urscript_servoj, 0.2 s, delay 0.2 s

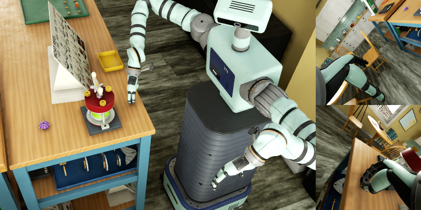R joints 79 81 -90 127 75 -34 28, 421 -184 15, -1 0 -100, 58 81 0, 16, tips 13 25 104, 20 54 105, 6 55 105. L joints -28 84 66 123 121 -99 52, 356 448 249, 0 0 -100, -100 0 0, 81, tips 13 10 103, 18 -89 104, 3 -90 105. Torso joints 213. Base. Camera 854 865 1188, -33 -60 -73, -91 40 8
servoj([1.3728, 1.4205, -1.5780, 2.2185, 1.3041, -0.5882, 0.4971]) # right
rq_move(203) # right
set_thumb([0.013, 0.025, 0.104]) # right
set_index([0.020, 0.054, 0.105]) # right
set_middle([0.006, 0.055, 0.105]) # right
servoj([-0.4854, 1.4616, 1.1503, 2.1410, 2.1162, -1.7218, 0.9156]) # left
rq_move(0) # left
set_thumb([0.013, 0.010, 0.103]) # left
set_index([0.018, -0.089, 0.104]) # left
set_middle([0.003, -0.090, 0.105]) # left
set_torso([0.213])
set_base([0.000, 0.000, 0.0000])

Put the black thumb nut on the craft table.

servoj([1.3588, 1.4176, -1.5702, 2.2192, 1.2707, -0.5950, 0.5382]) # right
rq_move(204) # right
set_thumb([0.012, 0.024, 0.104]) # right
